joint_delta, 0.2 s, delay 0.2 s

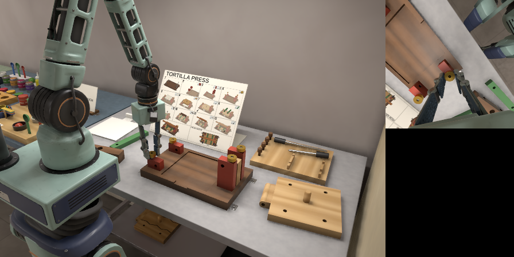R joints 5 17 -1 143 1 20 -73, 322 -32 942, 0 0 -100, -91 41 0, 27. Torso joints 431. Base. Camera -391 -637 1500, 76 47 -45, 52 -85 0

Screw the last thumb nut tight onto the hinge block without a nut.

R386505377498605506896473 B500500500
